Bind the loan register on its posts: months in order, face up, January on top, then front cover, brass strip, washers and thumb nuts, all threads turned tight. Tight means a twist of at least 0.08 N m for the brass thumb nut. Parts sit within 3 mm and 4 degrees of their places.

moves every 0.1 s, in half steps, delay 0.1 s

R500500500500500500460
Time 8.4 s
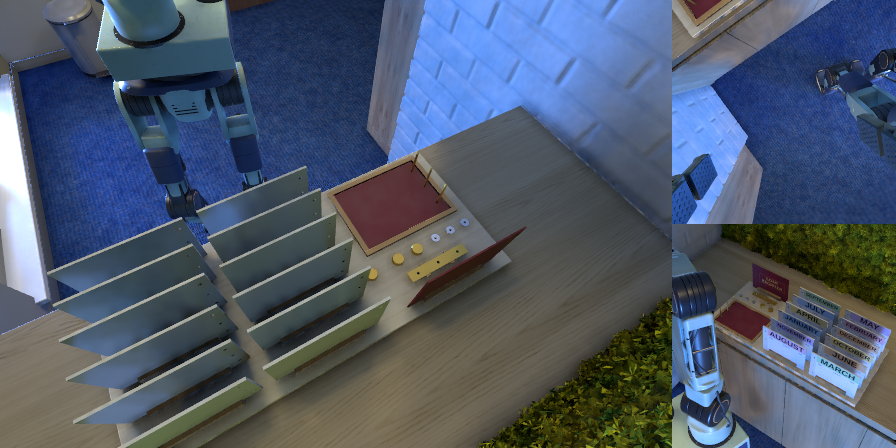C560 R504586437500600500402500480138e419492431

R494502487498502501460
R488506468494508502460
R479510441489514505460
R472512419486516508460
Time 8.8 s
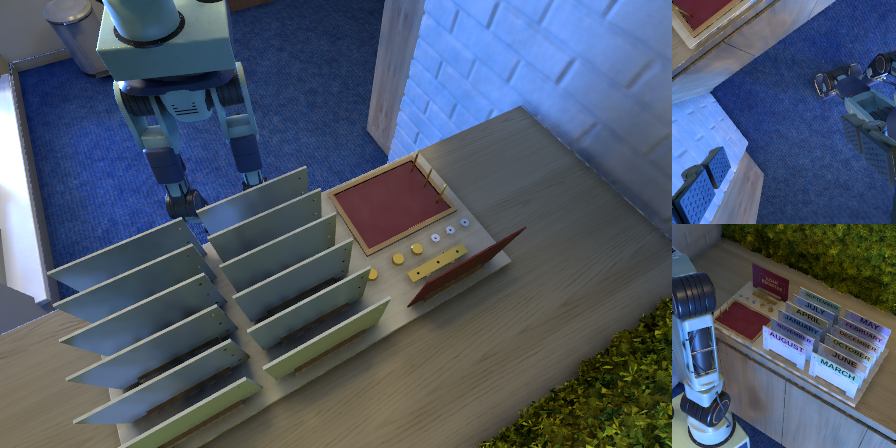C560 R502587432499600497401499484109e419492431

R466514406482520510460
R466516401482522508460
R464516400482522508460
R463516398480522509467
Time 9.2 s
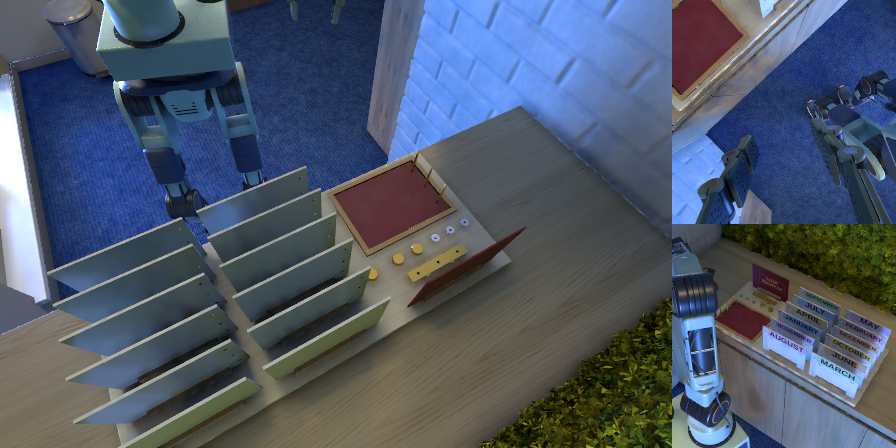C560 R496590411492599486400492500051e419492430

R465516398481522510500
R466516399481522510500
R463516398480522509500
R464516400480520509500
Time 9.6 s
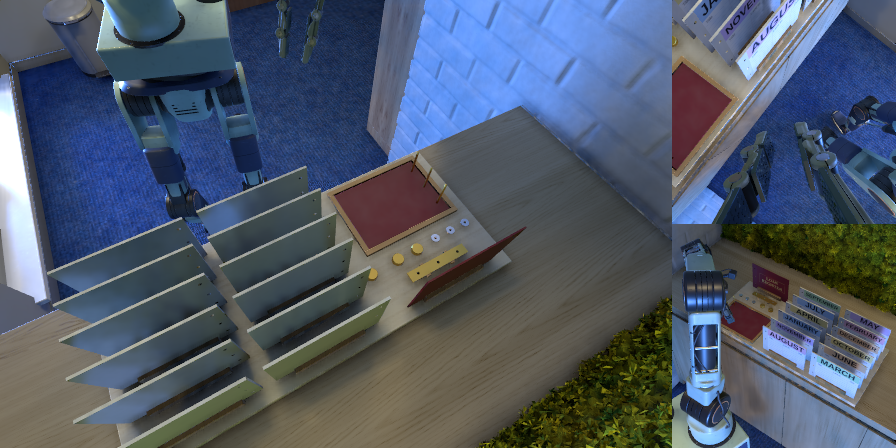C560 R488594389481595474403486519026e421494424

R464516400480522509500
R466516399480522509500
R466516399480522509500e518520451
R466514401480520509500
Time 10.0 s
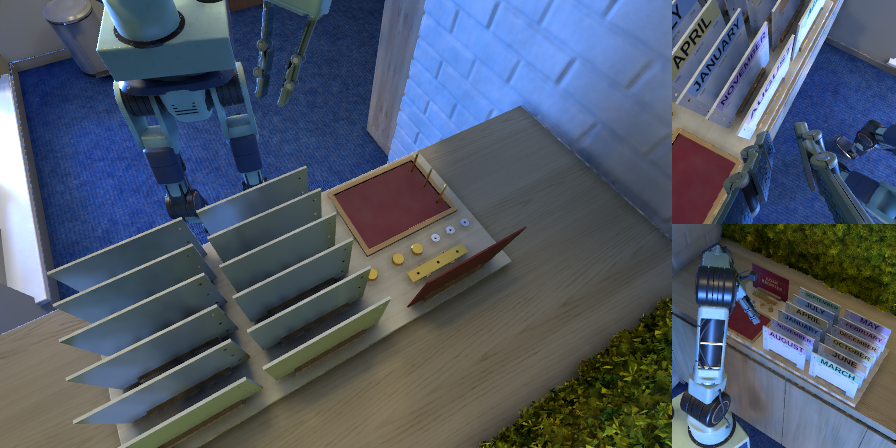C560 R480597367470589466408483537026e425496416

R465516398480520509500
R466516399480522509500
R466516401480522509500
R466516399480522509500
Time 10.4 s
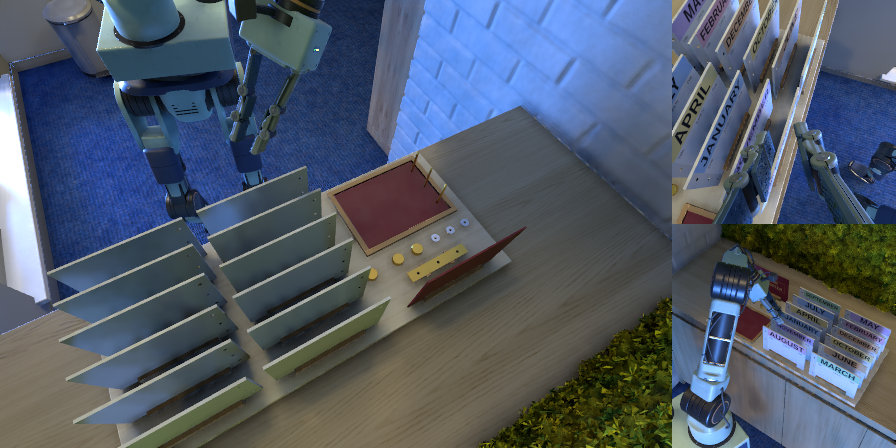C560 R472601344458581460417484554026e429502405

R466516399482520508500
R463516398480520509500
R465516402480520509500e525548446
R466516401480522509500e526554443
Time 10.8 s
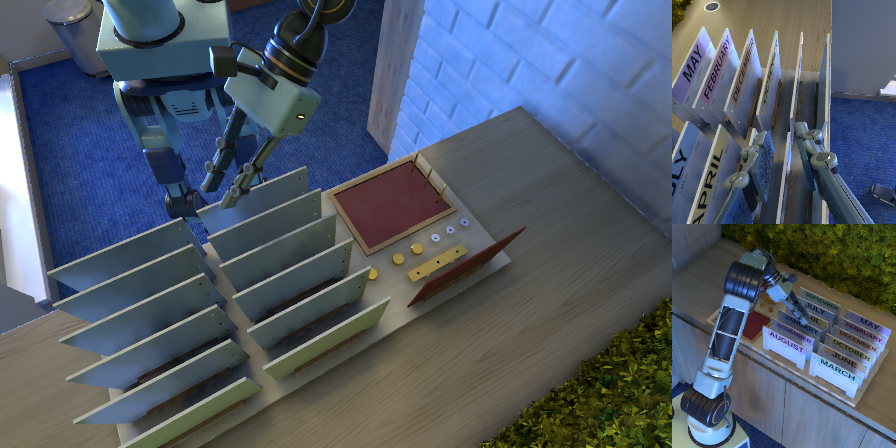C560 R465604325447573457427487567026e436510394

R465516398480522509500e528560444
R466516399481520510500
R465516402482520508500
R466516406482518508500
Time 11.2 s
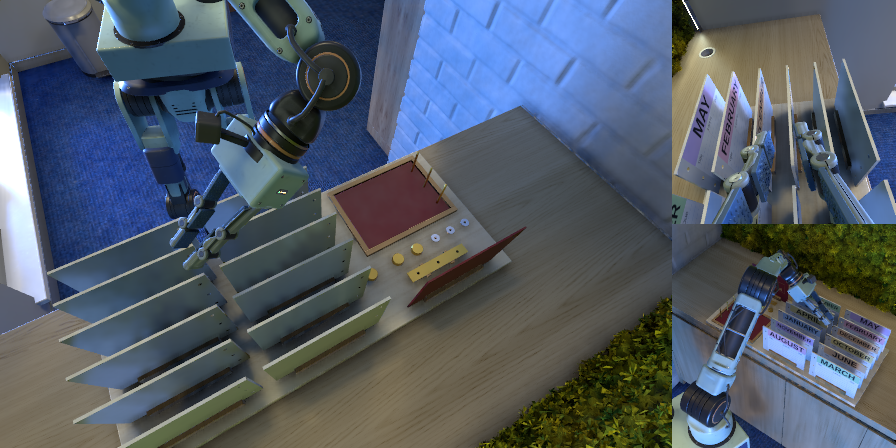C560 R457607300434562458442493581026e442524382

R474512424483514507500
R484510448489510505500
R493504473493504503500
R496502486
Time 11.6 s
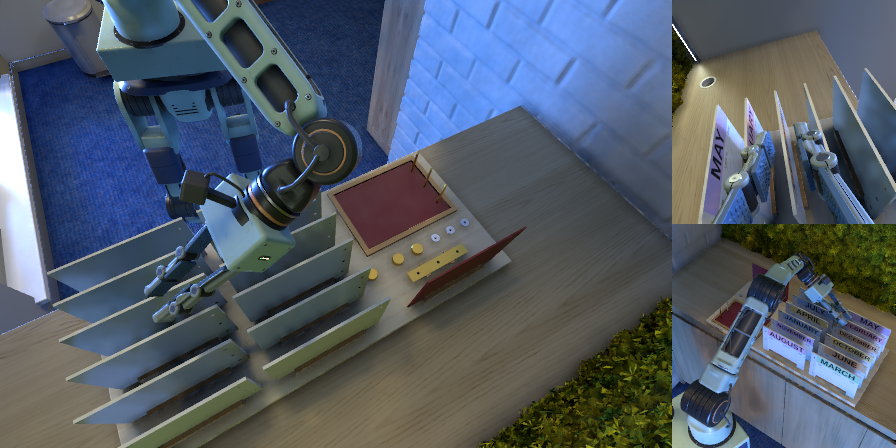C560 R452610286427555461452499588026e447538373

R499502494498500501500
hold
hold
hold
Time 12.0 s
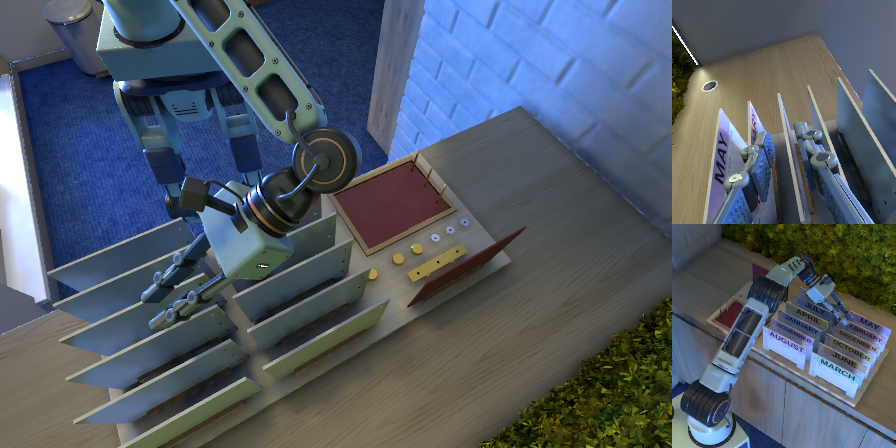C560 R451610284426554460452499588026e447540372

R500498500
R497500499
B500501500
R496500500
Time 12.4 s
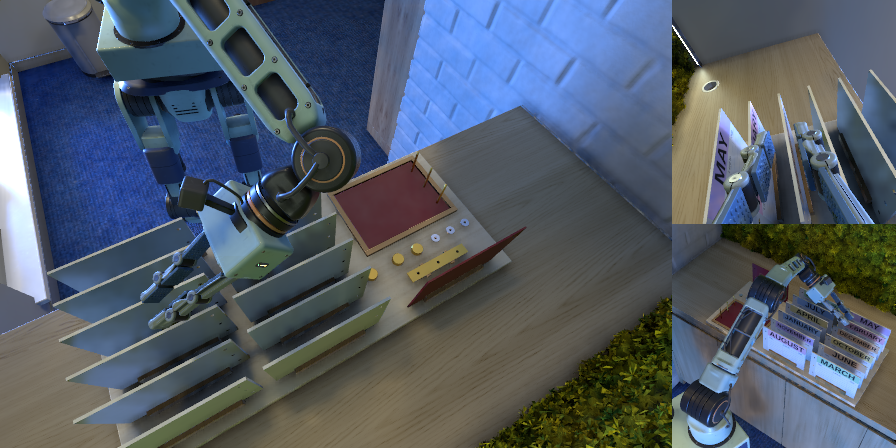C560 R451610284426554460452500588026e447540373

R494500501 B501502501
R491500499 B501503502
R490500498 B501504502
R488500498500502500500 B501504501
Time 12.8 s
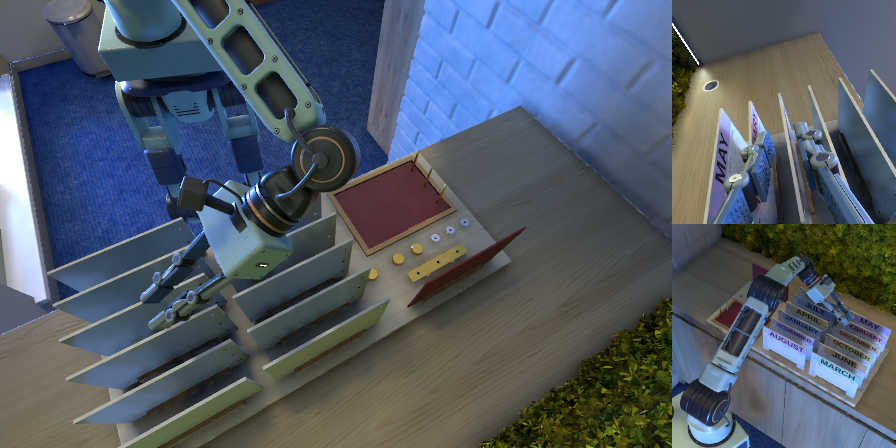C560 R451610284426554459452500587026e448539373

R485500500 B501504501
R484500498 B501505502
R484500498 B501506503
R482500499 B501507503
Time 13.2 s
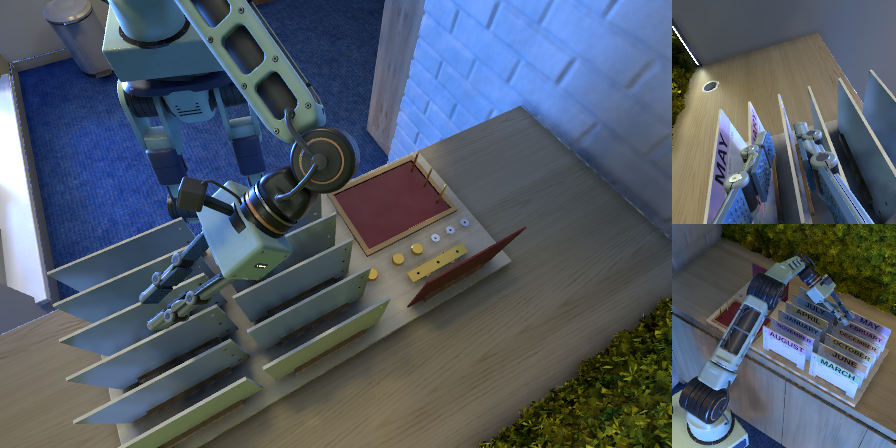C560 R451610284426554460452500588026e448538373

R480500500500502500500 B501507503
R478498501 B502507503
R478500499e482492494 B502507503
R475500498 B502508503
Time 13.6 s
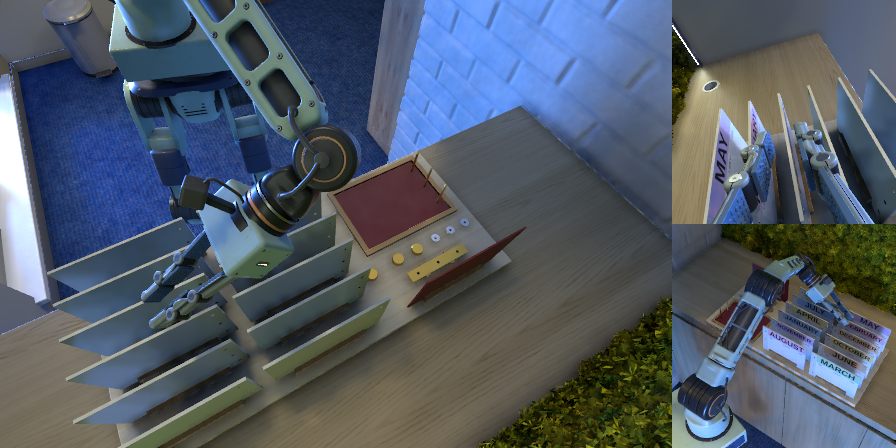C560 R451610284426554460452500588026e450536373

R471500499500502500500 B502509503
R475500498 B502510504
R472500497500502500500 B502510504
R469500498500502500500 B502510504
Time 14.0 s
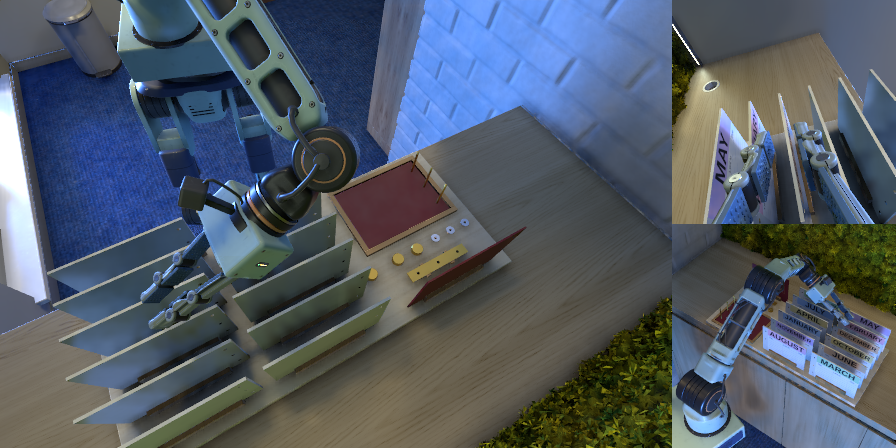C560 R451610284426554460452500588026e451534373

R467500499 B502511504
R466500497500502500500 B502512505
R466498497 B503512505
R464500498500502500500 B503512505
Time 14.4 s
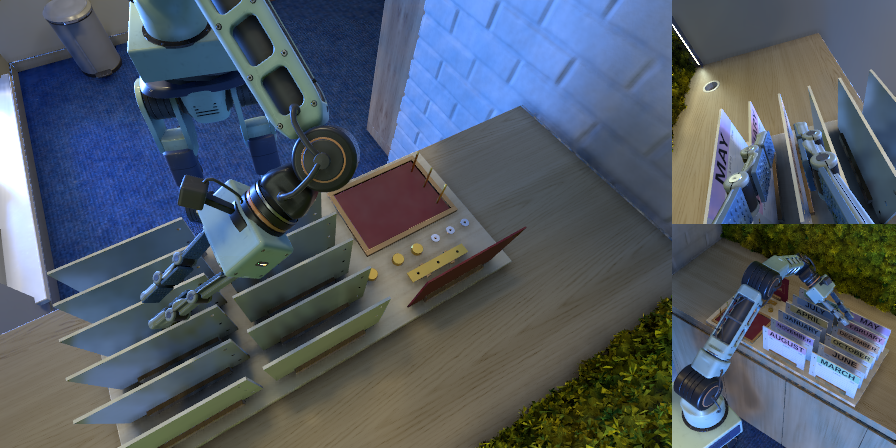C560 R451610284426554459452500588026e454532374

R462500497 B503512505
R462500499500502500500 B503513505
R462500499500504500500 B503513506
R460502498 B503514506
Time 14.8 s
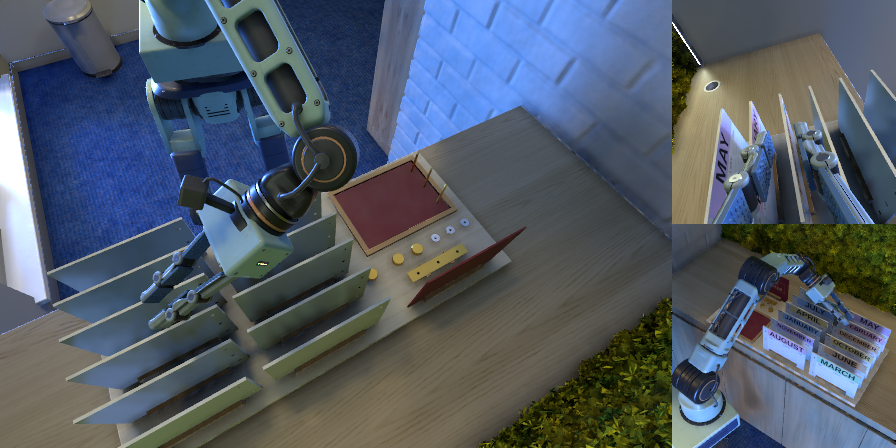C560 R451610284426554459451500587026e457529374

R457500497 B503514506
R458498498500502500500 B503515505
R456498499500504500500e474492496 B503515506
R455502497 B503515506
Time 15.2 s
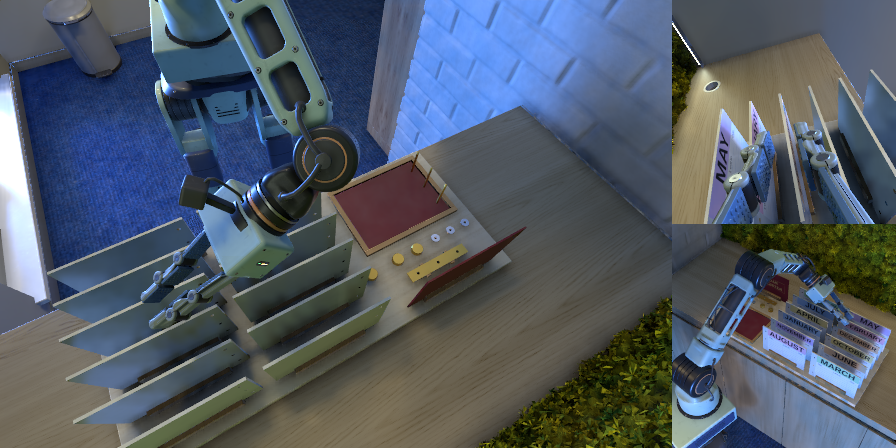C560 R451610284426554459452500588026e461527375

R455502496502502499500 B503515506
R453500496 B503516506
R454498498500504500500 B503516507
R454500498 B504516507
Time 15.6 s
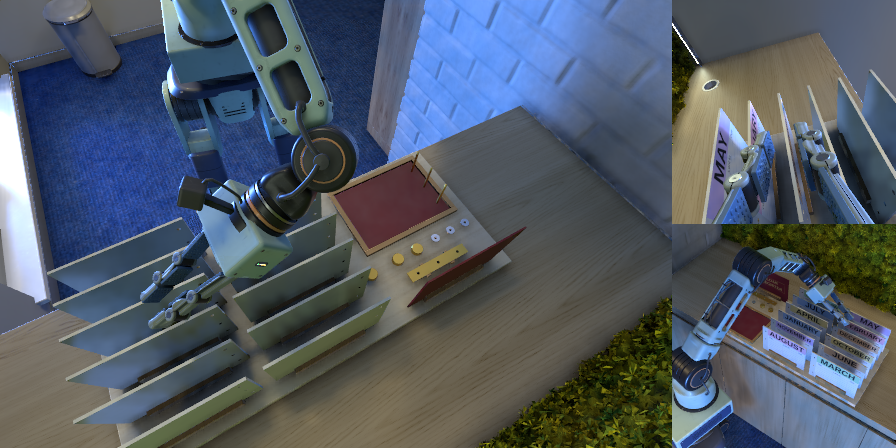C560 R451610284426554460451499587026e464525376

R451500497500502500500 B504516507
R450500495500502500500 B504517506
R451500497500504500500 B503517507
R451500497 B503517507
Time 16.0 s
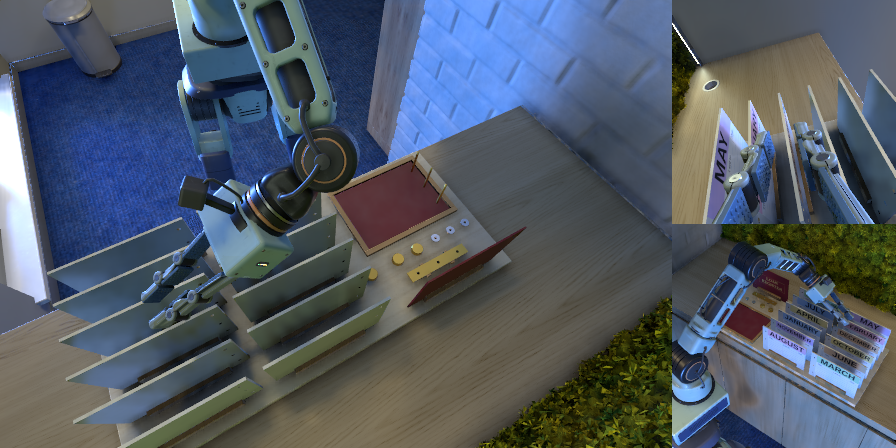C560 R451610284426554459452500587026e469523377

R451500497500502500500 B503517507
R449498498500504500500 B504517507
R451500497 B504517507
R450500495500502500500e473494498 B504517507
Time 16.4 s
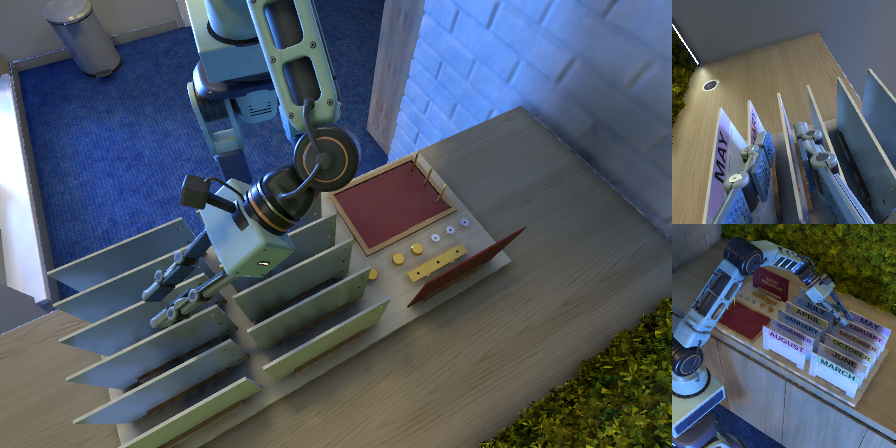C560 R451610284426554460452500588026e474522378

R451500497500502500500 B504517506
R447500499500504500500 B504517507
R451500497 B503517507
R450500495500502500500 B503517507
